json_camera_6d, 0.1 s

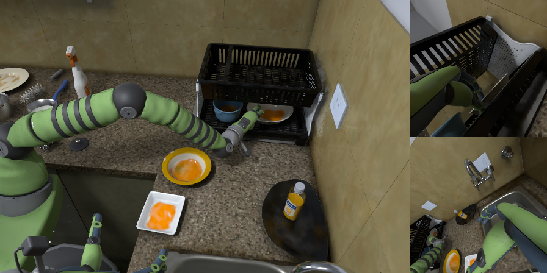R -141 188 553, 16 -27 95, 86 52 0, 118, tips 15 -28 141, 23 110 144, 6 110 144. L 203 -72 1235, 34 -15 93, -49 81 32, 21, tips 15 -23 147, 23 -59 144, 6 -59 144. Camera 1714, 0 -73 -68
{"right": {"position": [-0.141, 0.188, 0.553], "rotation": [0.492, -0.813, -0.313, 0.856, 0.518, 0.001], "gripper": 0.118, "thumb": [0.015, -0.028, 0.141], "index": [0.023, 0.110, 0.144], "middle": [0.006, 0.110, 0.144]}, "left": {"position": [0.203, -0.072, 1.235], "rotation": [0.798, 0.567, -0.203, -0.495, 0.810, 0.316], "gripper": 0.021, "thumb": [0.015, -0.023, 0.147], "index": [0.023, -0.059, 0.144], "middle": [0.006, -0.059, 0.144]}}

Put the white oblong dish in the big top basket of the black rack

{"right": {"position": [-0.141, 0.187, 0.553], "rotation": [0.491, -0.813, -0.313, 0.856, 0.517, 0.000], "gripper": 0.118, "thumb": [0.015, -0.028, 0.141], "index": [0.023, 0.110, 0.144], "middle": [0.006, 0.110, 0.144]}, "left": {"position": [0.179, -0.070, 1.203], "rotation": [0.770, 0.623, -0.137, -0.538, 0.750, 0.385], "gripper": 0.025, "thumb": [0.015, -0.021, 0.147], "index": [0.023, -0.061, 0.144], "middle": [0.006, -0.060, 0.144]}}
